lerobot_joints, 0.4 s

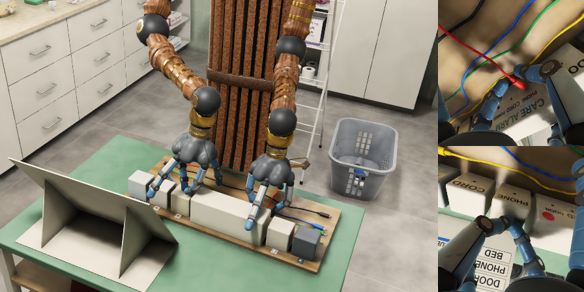R joints 13 29 -63 73 14 -86 -4, 661 -12 956, 16 -13 -98, 63 77 0, 0, tips 0 -7 179, 120 0 175, 0 7 179, -120 0 175. L joints -60 10 68 85 -5 -78 -107, 624 223 908, 19 -3 -98, 15 99 0, 20, tips 0 20 179, 145 0 158, 1 -20 179, -145 0 159. Torso joints 694. Camera 1743 361 1854, -81 -21 -55, -28 96 5
{"right_j1.pos": 12.6, "right_j2.pos": 29.0, "right_j3.pos": -62.8, "right_j4.pos": 72.8, "right_j5.pos": 13.5, "right_j6.pos": -86.5, "right_j7.pos": -4.3, "right_grip.pos": 0, "right_thumb_x.pos": 0.0, "right_thumb_y.pos": -7.1, "right_thumb_z.pos": 179.3, "right_index_x.pos": 119.9, "right_index_y.pos": 0.0, "right_index_z.pos": 175.4, "right_middle_x.pos": 0.1, "right_middle_y.pos": 7.1, "right_middle_z.pos": 179.0, "right_ring_x.pos": -119.9, "right_ring_y.pos": 0.0, "right_ring_z.pos": 175.4, "left_j1.pos": -59.7, "left_j2.pos": 9.7, "left_j3.pos": 68.0, "left_j4.pos": 85.3, "left_j5.pos": -5.4, "left_j6.pos": -78.1, "left_j7.pos": -107.1, "left_grip.pos": 10, "left_thumb_x.pos": 0.0, "left_thumb_y.pos": 19.7, "left_thumb_z.pos": 178.5, "left_index_x.pos": 145.4, "left_index_y.pos": 0.0, "left_index_z.pos": 157.5, "left_middle_x.pos": 0.6, "left_middle_y.pos": -20.0, "left_middle_z.pos": 178.6, "left_ring_x.pos": -144.7, "left_ring_y.pos": -0.3, "left_ring_z.pos": 158.8, "t1.pos": 694.0}

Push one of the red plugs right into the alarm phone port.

{"right_j1.pos": 12.3, "right_j2.pos": 28.8, "right_j3.pos": -62.9, "right_j4.pos": 71.2, "right_j5.pos": 13.5, "right_j6.pos": -84.8, "right_j7.pos": -4.2, "right_grip.pos": 0, "right_thumb_x.pos": 0.0, "right_thumb_y.pos": 1.0, "right_thumb_z.pos": 175.4, "right_index_x.pos": 119.8, "right_index_y.pos": 0.0, "right_index_z.pos": 175.5, "right_middle_x.pos": 0.2, "right_middle_y.pos": -3.0, "right_middle_z.pos": 173.2, "right_ring_x.pos": -119.8, "right_ring_y.pos": 0.0, "right_ring_z.pos": 175.5, "left_j1.pos": -59.4, "left_j2.pos": 9.9, "left_j3.pos": 68.0, "left_j4.pos": 85.1, "left_j5.pos": -5.6, "left_j6.pos": -78.1, "left_j7.pos": -107.4, "left_grip.pos": 6, "left_thumb_x.pos": 0.0, "left_thumb_y.pos": 13.7, "left_thumb_z.pos": 178.5, "left_index_x.pos": 144.4, "left_index_y.pos": 0.0, "left_index_z.pos": 157.5, "left_middle_x.pos": -0.4, "left_middle_y.pos": -13.0, "left_middle_z.pos": 177.6, "left_ring_x.pos": -150.8, "left_ring_y.pos": -0.3, "left_ring_z.pos": 153.7, "t1.pos": 692.9}
